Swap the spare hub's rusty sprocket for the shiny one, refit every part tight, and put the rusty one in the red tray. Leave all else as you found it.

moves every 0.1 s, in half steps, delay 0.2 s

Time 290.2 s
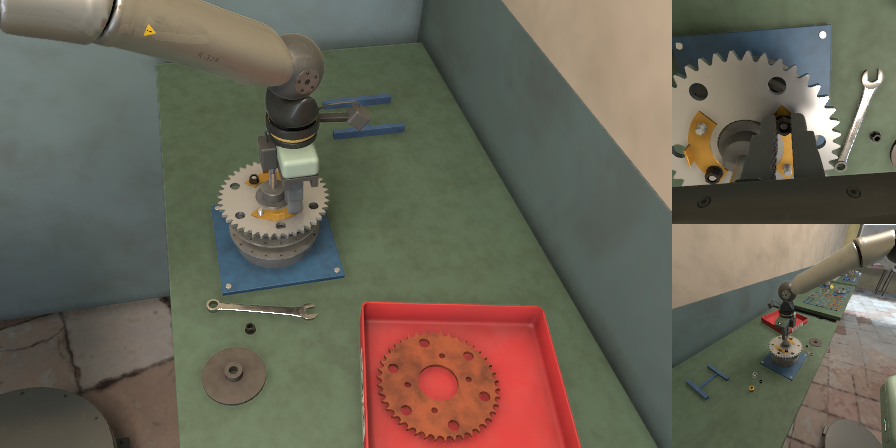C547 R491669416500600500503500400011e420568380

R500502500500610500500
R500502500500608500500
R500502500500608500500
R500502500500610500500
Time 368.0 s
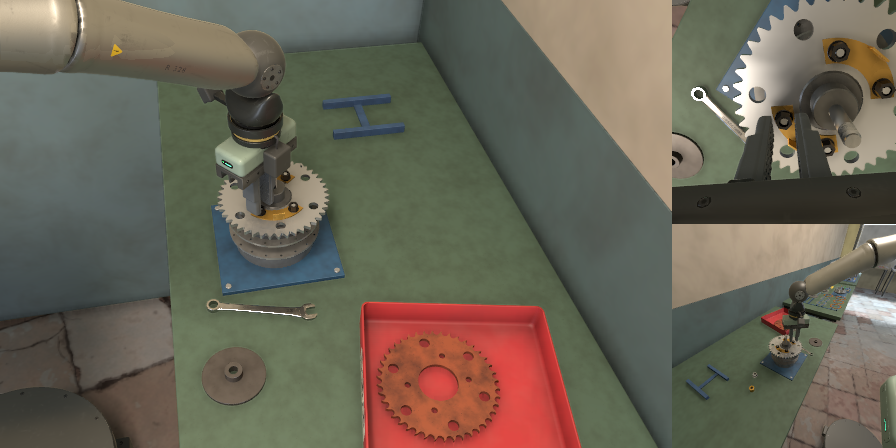C547 R480668413500600500548500588017e417570361

hold
hold
R500500500500502500483
hold
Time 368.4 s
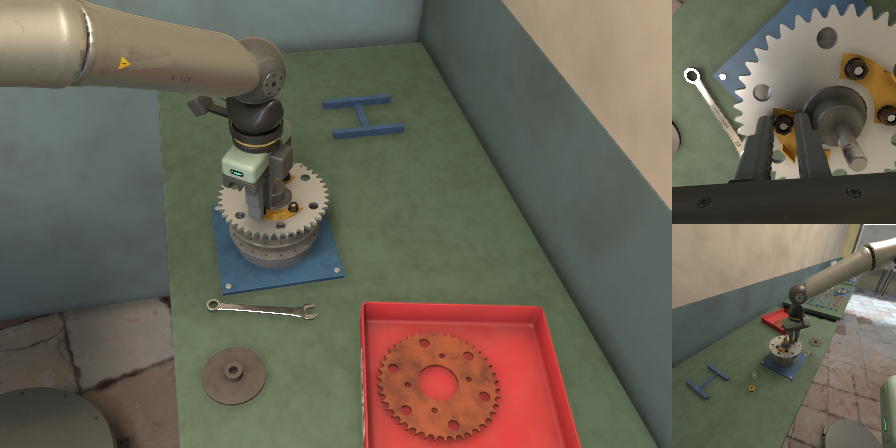C547 R480669413500600500539500592017e418571360

hold
hold
R500500500500502500500
R500500500500518500500e498500498
R500500500500538500500
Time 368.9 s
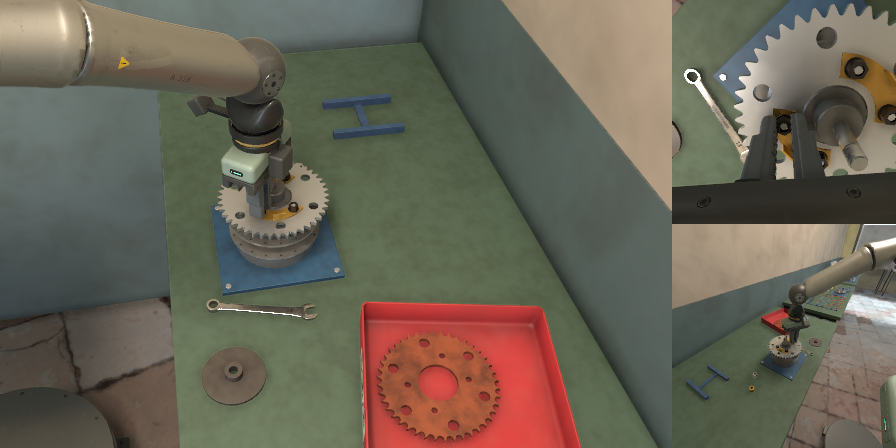C547 R480669413500600500540500592011e418571360

R500500500500568500500
R500500500500594500500
R500500500500606500500
R500500500500608500500
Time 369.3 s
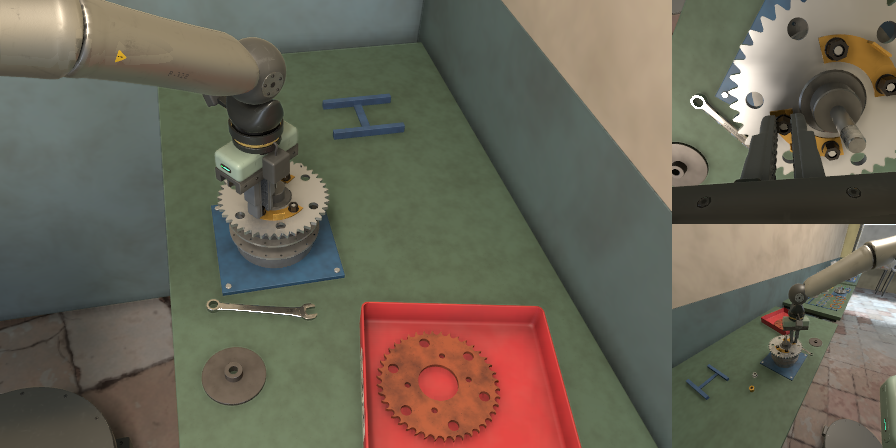C547 R480669413500600500578500562011e417568364

R500500500500608500500
R500500500500608500500e490484532
R500500500498608500500
R500500500498606500500
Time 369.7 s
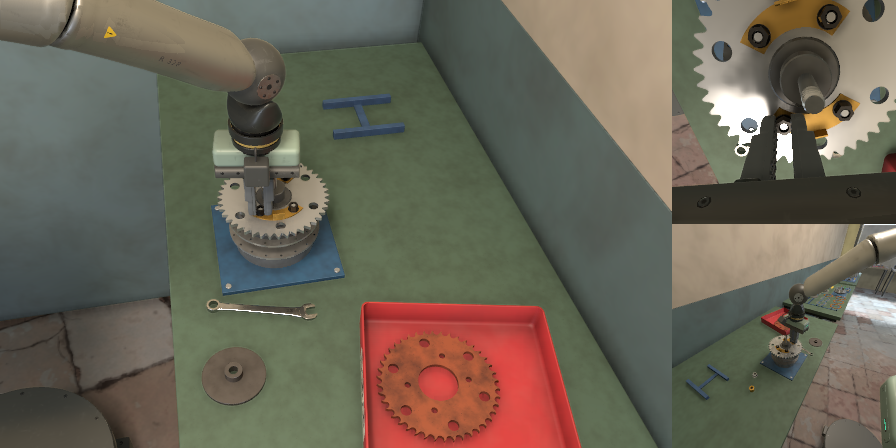C547 R480669413500600501599500485011e414564372

R500500500500606500500
R500500500500608500500
R500500500500608500500
R502500500500608500500e496494528
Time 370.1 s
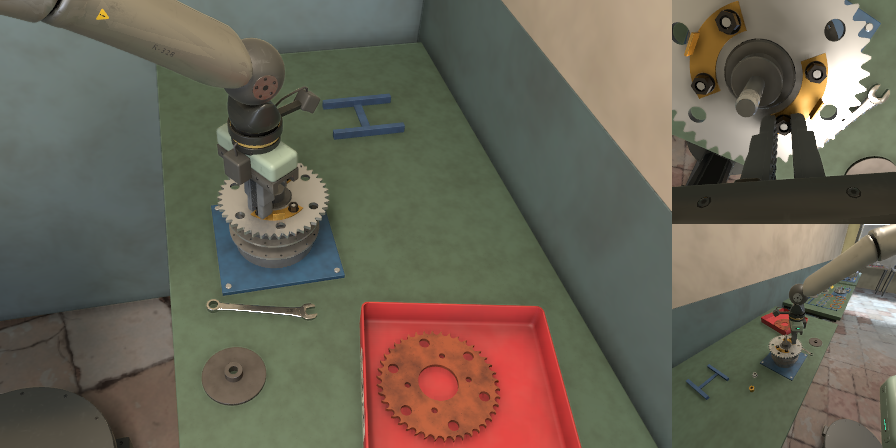C547 R479669413500600500557500418011e412560380

R502500500500608500500
R502500500500606500500
R502500500500608500500
R502500500500608500500
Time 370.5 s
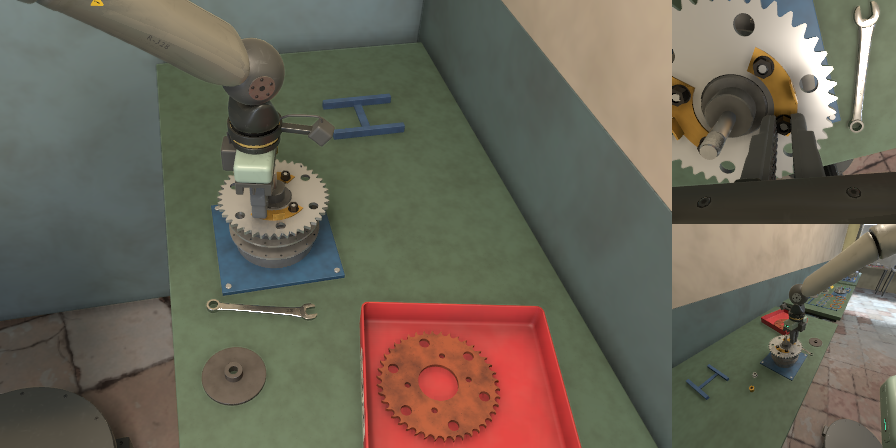C547 R479670413500600500479500402011e410559387

R502500500500608500500
R502500500500608500500
R500500500500608500500e496498522
R500500500500606500500
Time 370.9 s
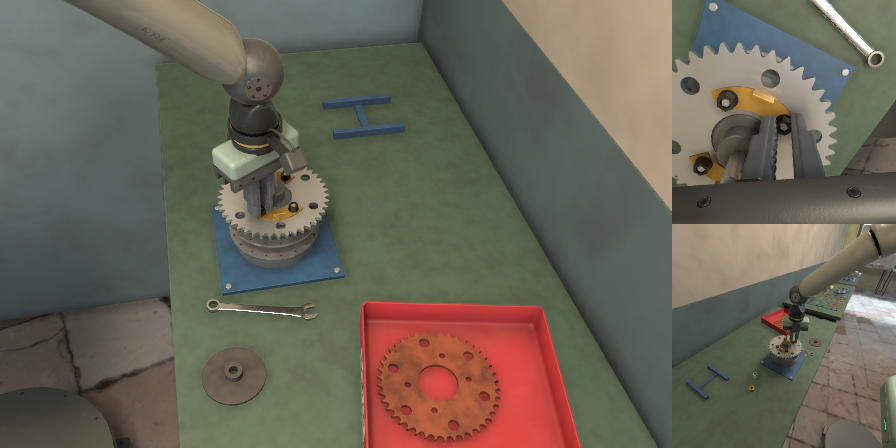C547 R479670413500600500414500449011e409558394

R500500498500606500500
R500500500500608500500
R500500500500608500500
R500500500500604500500
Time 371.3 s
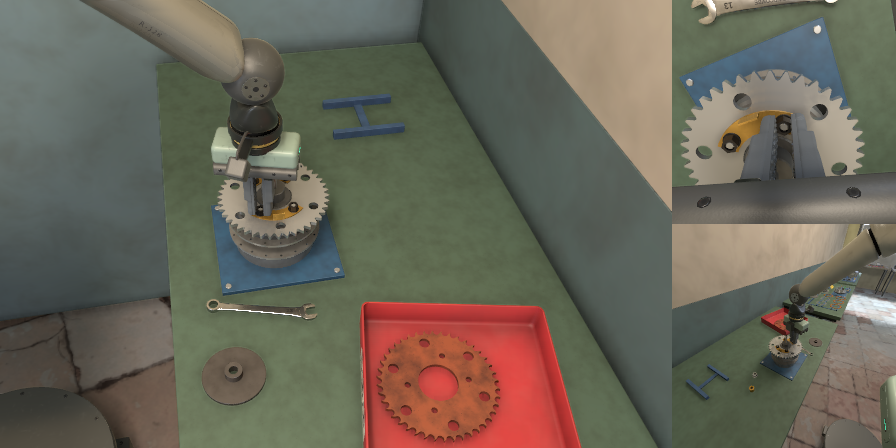C547 R480670413500600500404500527011e408557400

R500500500500580500500
R500500500500552500500
R500500500500526500500
R500500500500508500500
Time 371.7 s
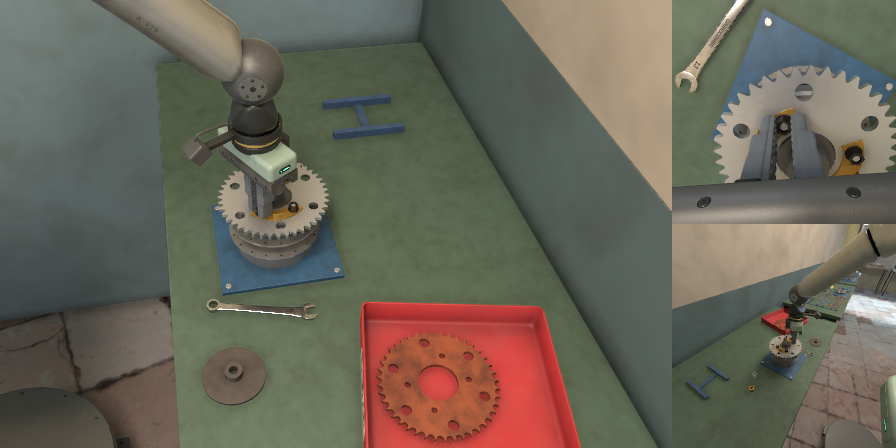C547 R480670413500600500437500577011e407558405

hold
hold
R500500500500500500510
R500500500500500500506
hold
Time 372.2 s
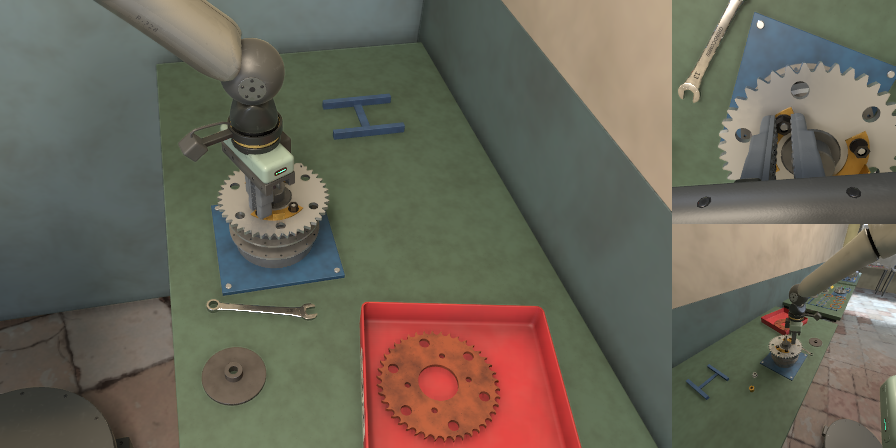C547 R480670413500600500440500580011e407558405

hold
R500496498500492500500
R500488500500476500500
R500486500500448500500
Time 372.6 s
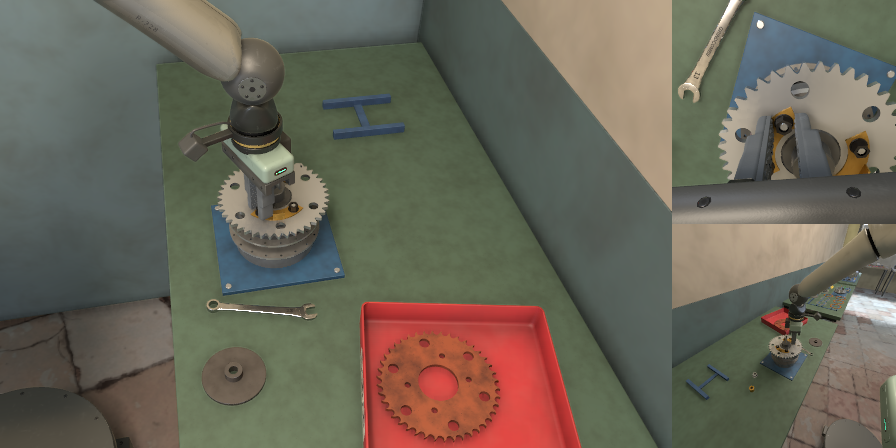C547 R480670413500600500439500579017e406558405

R500492500500418500500
R500498500500398500500e506500468
R500500500500392500500
R500500500500392500500
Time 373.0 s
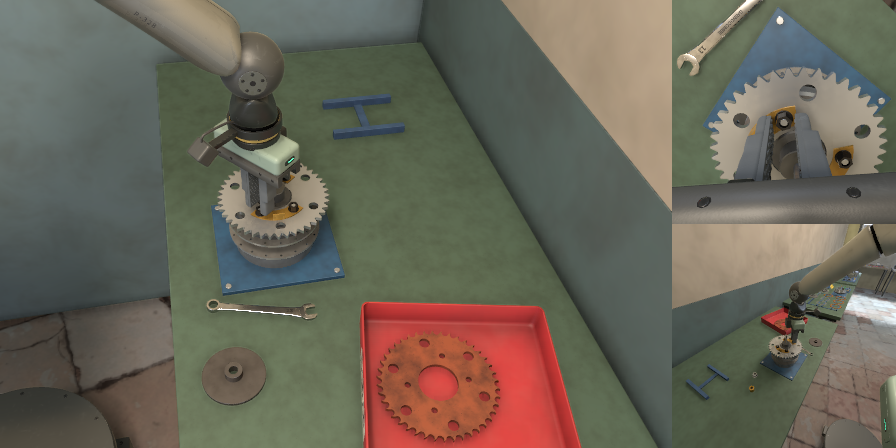C547 R480668413500600500410500543017e406557400

R500500500500392500500
R500500500500392500500
R500500500500392500500
R500500500500392500500
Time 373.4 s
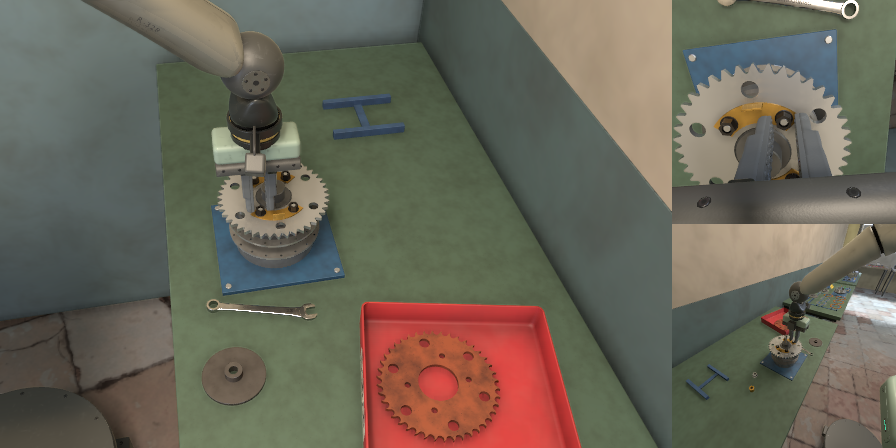C547 R480667413500600500407500463017e407557394

R500500500500392500500e510506466
R500500500500392500500
R500500500500392500500
R500500502500390500500
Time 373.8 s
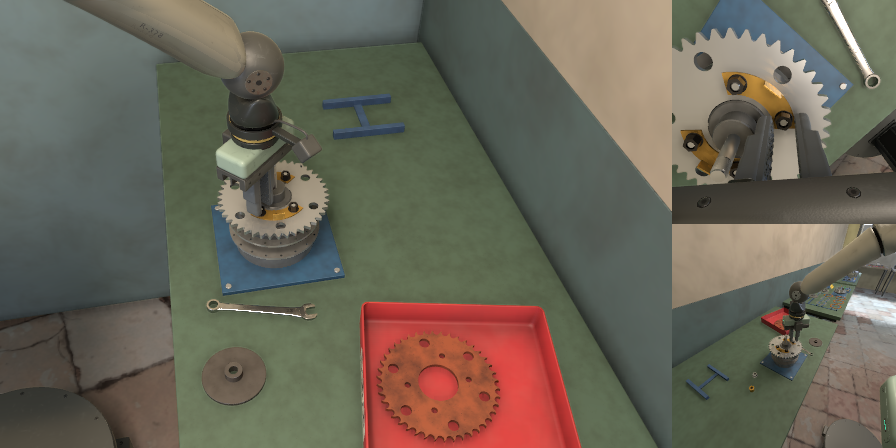C547 R480667413500600500465500407017e409558387

R500500500500392500500
R500500498500392500500
R500500500500392500500e512512464
R500500500500392500500
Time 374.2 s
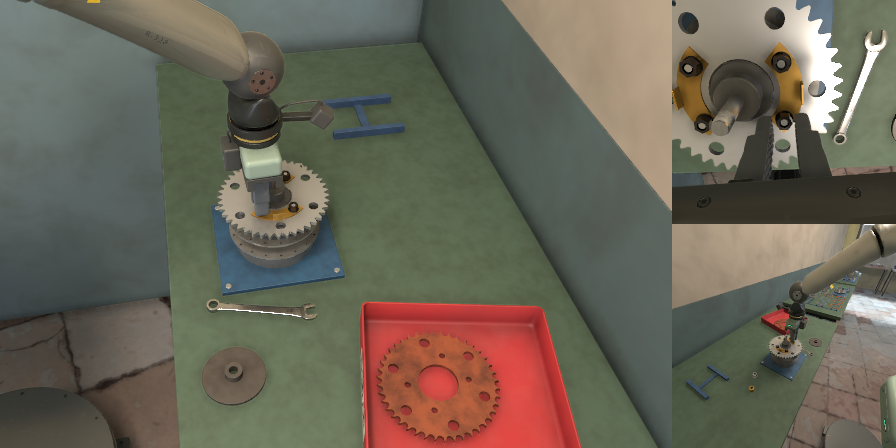C547 R480667413500600500545500411017e410559381

R500500500500392500500
R500502502500392500500
R502500500500392500500
R500500498500392500500e512520462
